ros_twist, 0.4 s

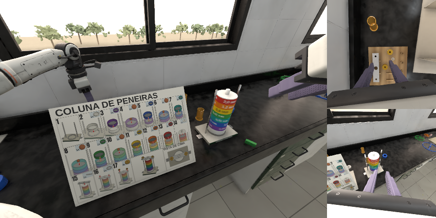R 511 -102 1227, 73 16 -67, 21 -98 0, 30. L 479 568 1012, 6 -5 -100, -52 -85 1, 57. Base. Head 25 34. Camera 150 38 1365, 75 35 -57, 43 -90 0

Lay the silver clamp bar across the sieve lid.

right_twist: {linear: {x: 0.000, y: 0.000, z: 0.000}, angular: {x: 0.00, y: 0.00, z: 0.00}}
right_gripper: {position: 0.030}
left_twist: {linear: {x: -0.041, y: 0.120, z: -0.115}, angular: {x: 0.09, y: 0.14, z: -0.28}}
left_gripper: {position: 0.051}
cmd_vel: {linear: {x: 0.000, y: 0.000}, angular: {z: 0.000}}
head: {pan: 0.00, tilt: 0.00}
